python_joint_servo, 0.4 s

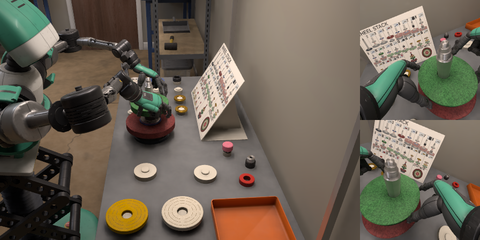R joints 130 36 -113 122 64 -59 110, 500 8 922, 3 34 -94, 99 -10 -1, 88, tips 22 -2 126, 24 97 127, 6 106 125, -10 40 66, -21 39 60. L joints 96 71 -78 124 73 -58 59, 514 153 924, -3 -34 -94, -100 10 -1, 96, tips 15 11 123, 25 -96 127, 7 -107 125, -10 -40 66, -21 -39 59. Torso joints 168. Base. Camera 371 -1066 1574, 18 83 -53, 98 -21 0
right.servo_j([2.276, 0.623, -1.968, 2.132, 1.117, -1.026, 1.926])
right.gripper.move(0.088)
right.move_thumb(0.022, -0.002, 0.126)
right.move_index(0.024, 0.097, 0.127)
right.move_middle(0.006, 0.106, 0.125)
right.move_ring(-0.010, 0.040, 0.066)
right.move_little(-0.021, 0.039, 0.060)
left.servo_j([1.676, 1.233, -1.365, 2.163, 1.274, -1.007, 1.022])
left.gripper.move(0.096)
left.move_thumb(0.015, 0.011, 0.123)
left.move_index(0.025, -0.096, 0.127)
left.move_middle(0.007, -0.107, 0.125)
left.move_ring(-0.010, -0.040, 0.066)
left.move_little(-0.021, -0.039, 0.059)
torso.move(0.168)
base.move(0.000, 0.000, 0.000)

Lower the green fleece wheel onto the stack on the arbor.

right.servo_j([2.277, 0.614, -1.969, 2.129, 1.107, -1.037, 1.940])
right.gripper.move(0.096)
right.move_thumb(0.019, -0.006, 0.125)
right.move_index(0.023, 0.105, 0.125)
right.move_middle(0.005, 0.106, 0.125)
right.move_ring(-0.010, 0.041, 0.066)
left.servo_j([1.676, 1.233, -1.366, 2.164, 1.281, -1.008, 1.015])
left.move_thumb(0.015, 0.012, 0.123)
left.move_index(0.024, -0.095, 0.127)
left.move_middle(0.006, -0.107, 0.125)
left.move_little(-0.021, -0.040, 0.058)
